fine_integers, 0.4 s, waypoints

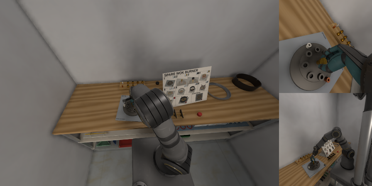R 444 176 65, -23 -3 -97, 96 18 -23, 18, tips 13 24 104, 21 54 105, 5 54 105. Base. Camera 16 153 694, 65 -5 -76, -7 -100 0
44400,17587,6537,-18974,-22904,2550,1759,1306,2408,10414,2118,5449,10537,511,5404,10451,0,0,0

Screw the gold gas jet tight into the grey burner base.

44391,17538,6631,-27899,-9314,1018,267,1657,4334,9732,1810,4337,10251,467,4676,10165,1,17,-1
